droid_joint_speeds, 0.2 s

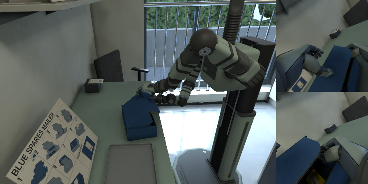R joints 5 15 122 105 -72 16 -93, 499 -111 102, 91 41 -6, 41 -91 0, 0, tips 13 33 103, 19 44 106, 4 45 105, -10 43 103. L joints 127 12 31 123 -7 38 -35, 473 -26 180, 21 -35 -92, -80 48 -36, 59, tips 13 -4 105, 18 -76 105, 3 -75 105, -10 -76 102. Torso joints 733. Base. Camera 621 853 693, -10 -87 -48, -99 13 -2

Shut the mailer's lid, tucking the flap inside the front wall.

[0.00, 0.00, 0.00, 0.00, 0.00, 0.00, 0.00, 1.00, 0.000, 0.000, 0.000, 0.000, 0.000, 0.000, 0.000, 0.000, 0.000, 0.000, 0.000, 0.000, -0.12, -0.02, -0.03, -0.04, -0.08, 0.06, -0.09, 0.25, 0.000, 0.000, 0.000, 0.000, 0.000, 0.000, 0.000, 0.000, 0.000, 0.000, 0.000, 0.000, 0.000, 0.000, 0.000, 0.00]
